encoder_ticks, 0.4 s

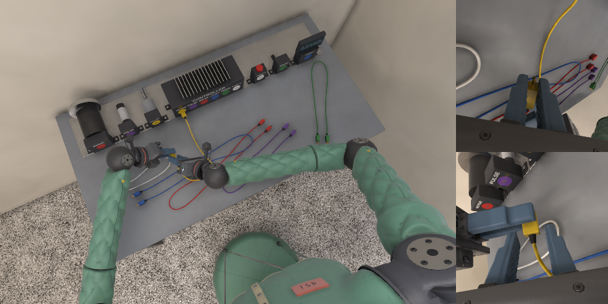R joints 32 29 -73 114 -7 -52 -70, 644 104 86, 71 49 -51, -1 -71 -71, 31. L joints 20 34 -33 103 -103 74 32, 676 112 83, -1 -71 -71, -1 -71 71, 12. Torso joints 863. Base. Camera 317 57 1141, 24 -13 -96, -45 -89 1
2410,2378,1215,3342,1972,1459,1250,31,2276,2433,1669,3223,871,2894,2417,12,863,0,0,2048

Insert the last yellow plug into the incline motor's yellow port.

2415,2372,1217,3326,1975,1470,1250,31,2276,2434,1670,3223,871,2894,2417,0,863,0,0,2048
